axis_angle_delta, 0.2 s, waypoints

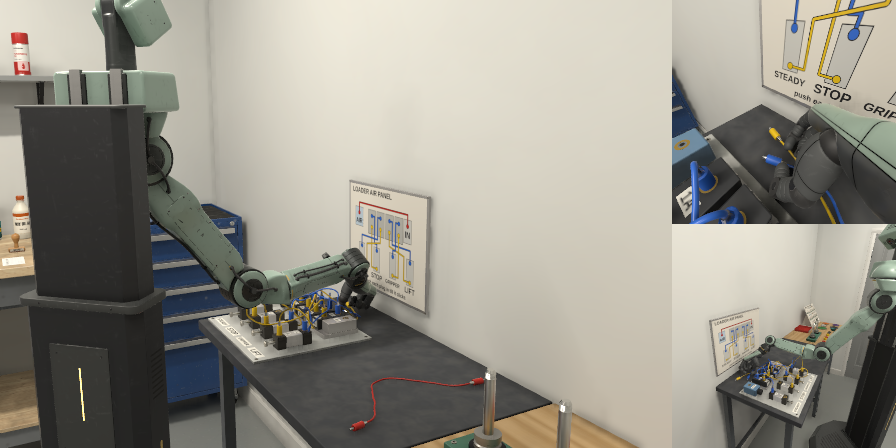R 686 -319 9, 22 44 -87, 90 -44 0, 13, tips 22 34 129, 23 79 131, 8 52 89, -13 48 80. Base. Camera -1187 -768 651, 95 24 -19, 25 -97 0

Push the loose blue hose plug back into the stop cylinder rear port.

position: 0.2 0.6 -0.9; gripper: 1.3; thumb: 0.0 0.0 0.0; index: 0.0 0.0 0.0; middle: 0.0 0.0 -0.1; ring: 0.0 0.0 0.0
base: 0.0 0.0 0.0
